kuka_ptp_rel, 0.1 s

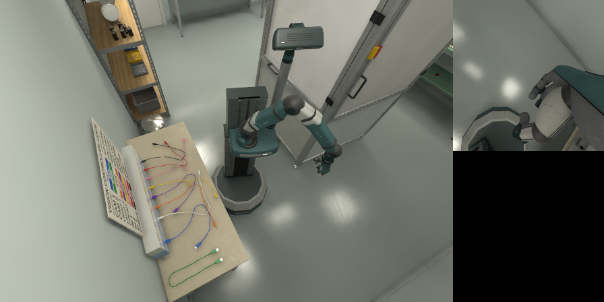R joints -61 28 106 46 39, 255 418 134, -56 -22 -80, 74 30 -60, 17, tips 17 24 106, 17 69 107, 6 43 74. Torso joints 621. Base. Camera 825 -216 1283, -54 6 -84, 10 100 1

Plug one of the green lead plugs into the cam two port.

PTP_REL {A1 0.08, A2 0.14, A3 -0.15, A4 0.03, A5 -0.08}
GRIP(17.2)
SET_base({forward 32.3, left 0.1, turn_left 0.50})
